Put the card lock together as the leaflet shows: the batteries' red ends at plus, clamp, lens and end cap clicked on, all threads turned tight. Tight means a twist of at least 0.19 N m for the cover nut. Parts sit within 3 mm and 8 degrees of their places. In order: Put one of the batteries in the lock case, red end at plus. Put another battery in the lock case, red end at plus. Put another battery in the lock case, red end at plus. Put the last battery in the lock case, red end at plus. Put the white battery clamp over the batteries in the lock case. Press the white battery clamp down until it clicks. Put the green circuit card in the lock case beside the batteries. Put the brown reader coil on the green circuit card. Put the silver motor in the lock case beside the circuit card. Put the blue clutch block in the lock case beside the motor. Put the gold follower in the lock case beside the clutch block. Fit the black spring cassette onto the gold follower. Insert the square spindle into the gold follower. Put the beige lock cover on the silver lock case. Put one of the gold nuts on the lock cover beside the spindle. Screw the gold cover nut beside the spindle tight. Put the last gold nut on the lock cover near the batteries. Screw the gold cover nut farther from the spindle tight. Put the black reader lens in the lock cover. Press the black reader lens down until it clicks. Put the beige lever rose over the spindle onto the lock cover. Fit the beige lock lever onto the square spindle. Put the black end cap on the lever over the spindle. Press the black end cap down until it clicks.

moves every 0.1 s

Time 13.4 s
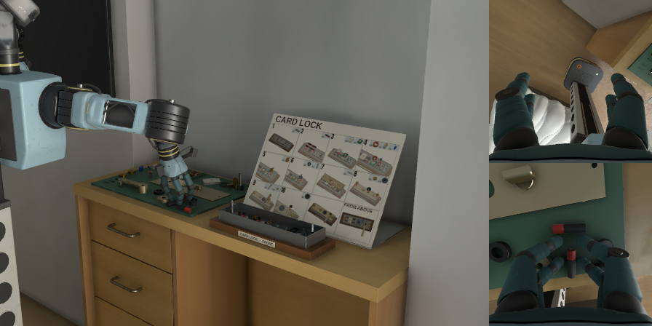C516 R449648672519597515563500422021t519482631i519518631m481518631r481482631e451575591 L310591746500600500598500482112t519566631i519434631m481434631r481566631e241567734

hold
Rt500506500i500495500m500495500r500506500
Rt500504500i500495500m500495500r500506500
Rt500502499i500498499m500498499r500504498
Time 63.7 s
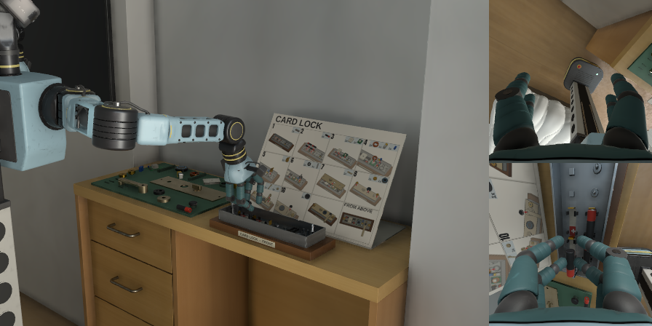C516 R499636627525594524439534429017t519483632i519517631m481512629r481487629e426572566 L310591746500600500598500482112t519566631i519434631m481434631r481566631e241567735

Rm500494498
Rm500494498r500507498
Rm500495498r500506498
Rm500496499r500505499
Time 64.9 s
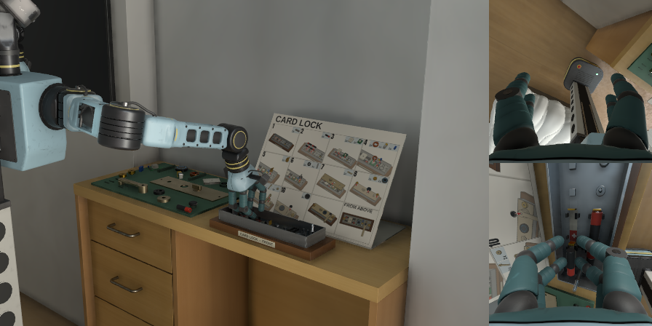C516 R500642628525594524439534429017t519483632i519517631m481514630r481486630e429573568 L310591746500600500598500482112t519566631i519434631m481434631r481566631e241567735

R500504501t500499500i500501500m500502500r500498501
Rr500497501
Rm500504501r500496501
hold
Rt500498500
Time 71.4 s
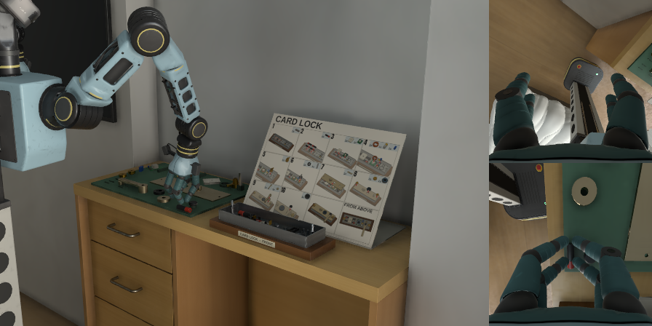C516 R450644659481597515565500576002t519491631i519509631m481510630r481490630e439526615 L310591746500600500598500482112t519566631i519434631m481434631r481566631e241567735

R499510499t500500499i500499500m500499500r500501500
R499507499t500498501i500502501m500501501r500499501
R499505500i500503501
R497503503t500499501
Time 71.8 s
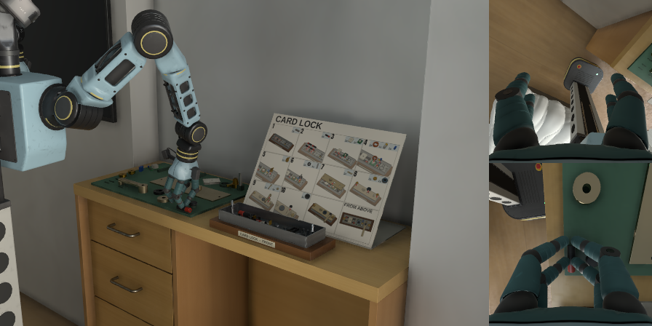C516 R450646659482597515565500576003t519490631i519509631m481509630r481491631e440527616 L310591746500600500598500482112t519566631i519434631m481434631r481566631e241567735

R495501507
R494501510
R493500511
R493500512
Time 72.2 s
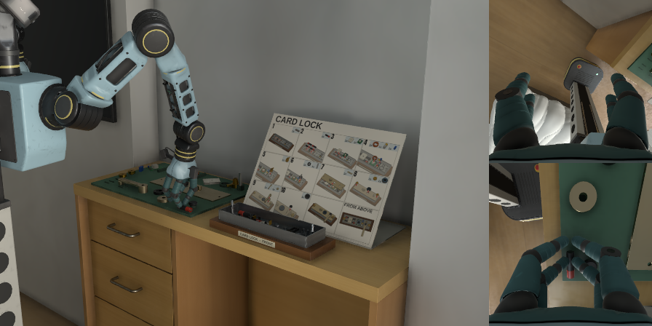C516 R448647662482597515565500576003t519490631i519509631m481509631r481490631e441527619 L310591746500600500598500482112t519566631i519434631m481434631r481566631e241567735

R493500511
R495500507
R497499504
R499497501
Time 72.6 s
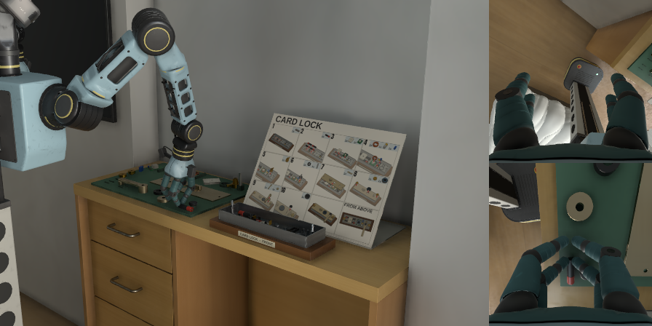C516 R446647665482597515565500576003t519490631i519509631m481510631r481490631e440526623 L310591746500600500598500482112t519566631i519434631m481434631r481566631e241567735

R499495500
R499490499
R499487499501499500500
R500488499500490499500
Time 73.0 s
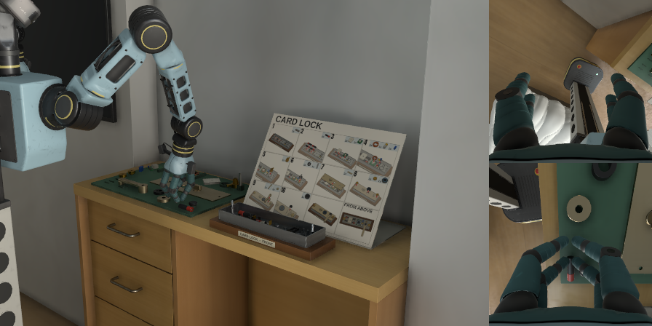C516 R446643665482597516564500577003t519490631i519509631m481510631r481491631e439525622 L310591746500600500598500482112t519566631i519434631m481434631r481566631e241567735

R500492500499479498500t500494500i500506500m500506500r500494500
R501495501498466497500t500491500i500509500m500509500r500491500
R500497501498456496500e506505503
R499497500498450496500e511511492
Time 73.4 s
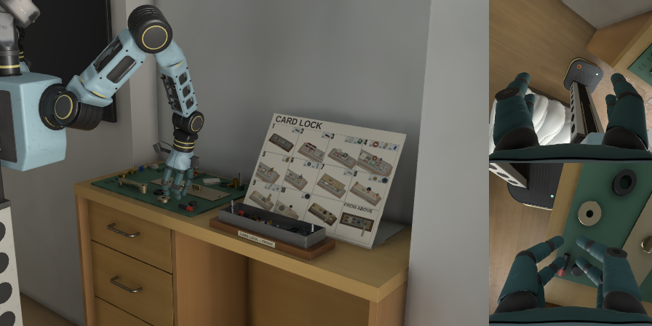C516 R446642665481598507531500595019t519482631i519517631m481517631r481483631e438525622 L310591746500600500598500482112t519566631i519434631m481434631r481566631e241567735

R499497500499448495500e514516484
R499497500500448494500e514517482
R500497500501448494500e514519481
R500497500502448494500
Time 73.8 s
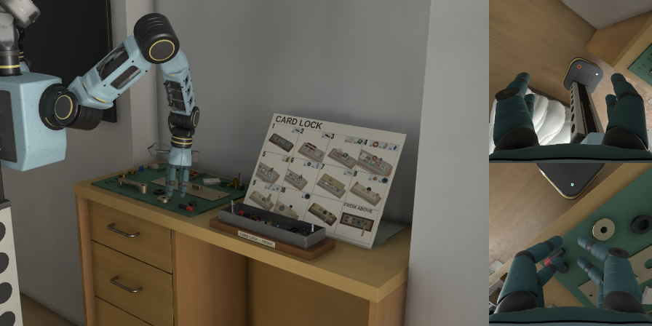C516 R446641665486599496472500596021t519481631i519518631m481518631r481482631e443530617 L310591746500600500598500482112t519566631i519434631m481434631r481566631e241567735

R500497500502447494500
R499497500503447495500
R499497500504447496500
R499496500504448496500
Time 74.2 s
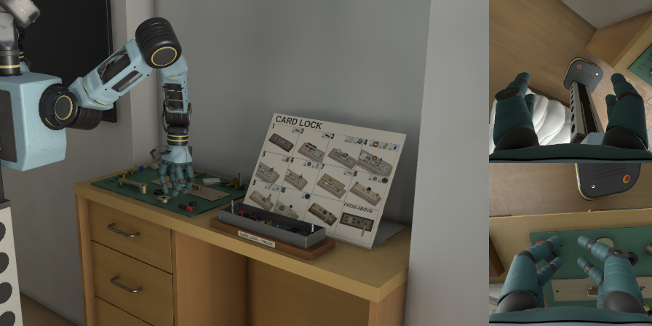C516 R446640665495600494422500563021t519481631i519518631m481518631r481482631e444532614 L310591746500600500598500482112t519566631i519434631m481434631r481566631e241567735

R500497500505448497500
R500497500505448497500
R500497500505447499500
R500497500506447499500
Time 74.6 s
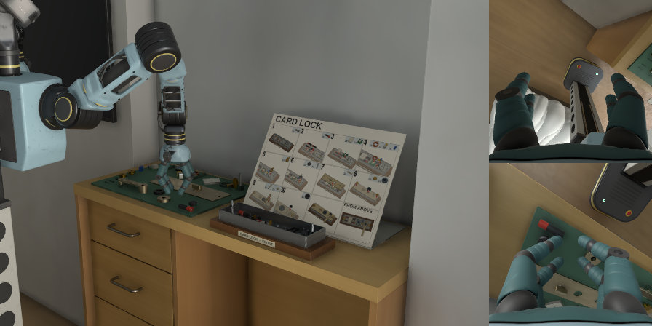C516 R446639666499600498400500508021t519481631i519518631m481519631r481482631e445534609 L310591746500600500598500482112t519566631i519434631m481434631r481566631e241567735

R500497499506447500500
R500497499506447501500
R500497498505448502500
R499497498504453502500
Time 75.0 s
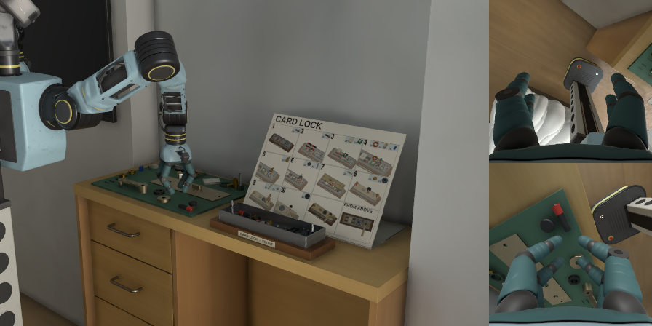C516 R447638666497600504413499451021t519481631i519518631m481519631r481482631e445539601 L310591746500600500598500482112t519566631i519434631m481434631r481566631e241567735

R498498498504460502500
R498498499503471501500
R498499499502480501500
R499501499
